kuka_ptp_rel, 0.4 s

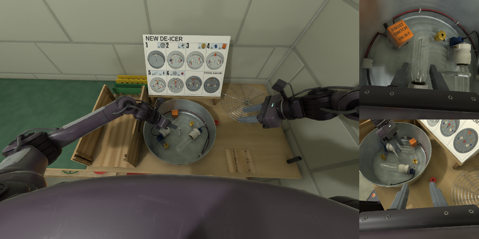R joints 108 97 -111 130 -52 13 -113, 411 -240 251, 32 56 -76, 87 -50 0, 43. L joints 39 43 -62 95 -52 -12 -101, 469 55 44, 15 -56 -81, -66 -67 34, 43. Torso joints 851. Base. Camera 122 1 686, 51 2 -86, 3 -100 0

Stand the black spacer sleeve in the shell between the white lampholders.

R: PTP_REL {A1 -0.30, A2 0.75, A3 2.00, A4 0.46, A5 -6.53, A6 -3.42, A7 11.15}
L: PTP_REL {A1 0.45, A2 2.57, A3 1.23, A4 3.15, A5 -1.71, A6 0.68, A7 1.85}
